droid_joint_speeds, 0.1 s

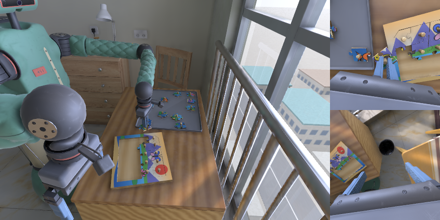R joints 107 63 -95 80 -84 101 -162, 828 -595 324, 0 0 -100, 0 -100 0, 110. L joints 84 24 -91 98 -96 87 -107, 755 -49 69, -1 0 -100, -3 -100 0, 10. Torso joints 560. Base. Camera 1053 -780 702, -21 80 -56, 96 26 2

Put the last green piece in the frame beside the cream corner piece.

[0.00, 0.00, 0.00, 0.01, 0.00, 0.00, 0.01, 0.00, 0.02, -0.33, -0.06, -0.30, -0.01, 0.00, -1.01, 1.00, 0.000, 0.000, 0.000, 0.00]
